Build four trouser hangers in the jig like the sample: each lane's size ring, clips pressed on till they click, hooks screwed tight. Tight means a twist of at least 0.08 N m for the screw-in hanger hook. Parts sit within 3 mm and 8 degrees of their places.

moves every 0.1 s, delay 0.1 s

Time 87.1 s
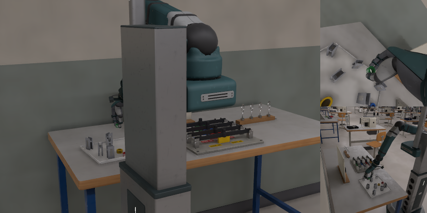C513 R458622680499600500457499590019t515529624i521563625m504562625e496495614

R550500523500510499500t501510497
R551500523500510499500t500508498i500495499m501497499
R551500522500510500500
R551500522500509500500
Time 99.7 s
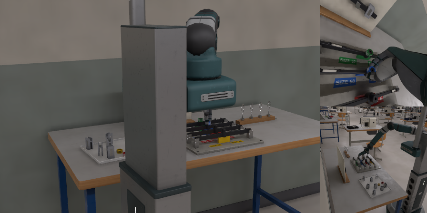C513 R559629706500600497518503598019t515529625i521563625m504563625e547508623

Rt500509497
hold
hold
hold
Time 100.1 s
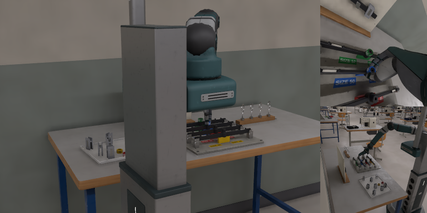C513 R559629706500600497518503598019t515529624i521563625m504563625e547508623

Rt500507499i500496499m500497499
Rt500502500i500499500m500499500
Rt500499500i500501500m500501500
Rt500497500i500503500m500503500
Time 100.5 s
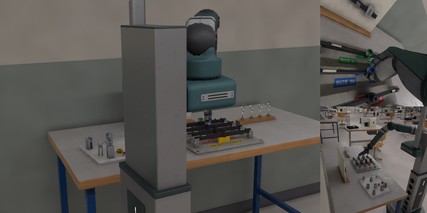C513 R559629706500600497518503598021t515528625i521564625m504564626e547508623

Rt500495500i500505500m500505500
Rt500492500i500509500m500510500
Rt500495500i500507500m500507500
hold
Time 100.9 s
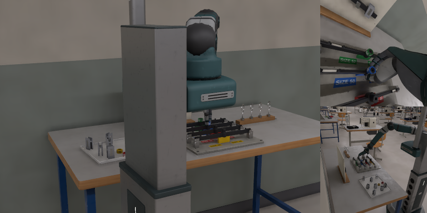C513 R559629706500600497518503598035t515522625i521571625m504572626e547508623

hold
hold
R500498500
R500489500
R498481497500501501500
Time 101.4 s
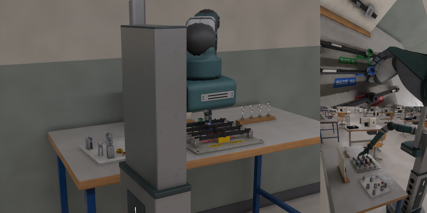C513 R559628706500600497518503598038t515520624i521573625m504573626e547506622

R490483482501504503500
R480489467503507506500
R473496457504509508500m501500500
R471502453504510509500
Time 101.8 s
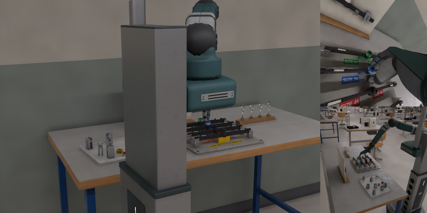C513 R553622696494600501525501597038t515520624i521573625m504573626e544494620

R470505452504509510500
R469506451504509510500
R469506451504508511500
R470506453503508511500
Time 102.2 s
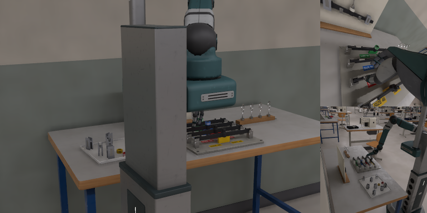C513 R539623676480598510538498593038t515520624i521573625m504573626e539489618

R474505461502506509500
R480504470502504507500
R488502484501502504500
R495501495
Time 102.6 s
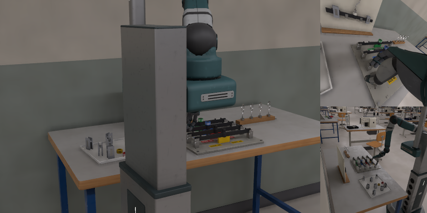C513 R529625661470594516545500589038t515520624i521573625m504573626e534489619

hold
R499500500
B499500501
B493500509
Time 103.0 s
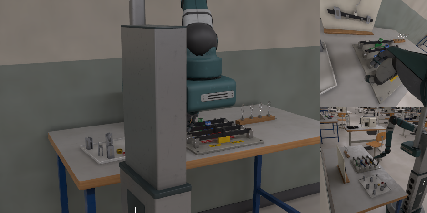C513 R528625660469594516545500589038t515520624i521573625m504573626e534489619

B483500525
B472499543
R497499499 B463498557
B458498563
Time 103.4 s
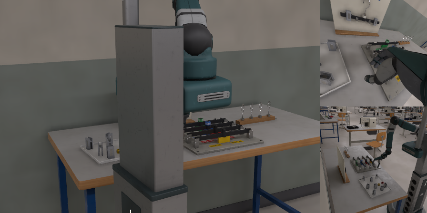C513 R508625657468594513537500593038t515520624i521573625m504573626e514489615

R500500499 B458498563
B461498559
B468498548
B478499531
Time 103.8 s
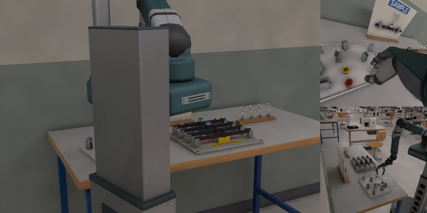C513 R471625643466594507519500598038t515520624i521573625m504573626e486489604

R502500501 B490500513
R503500501
hold
hold
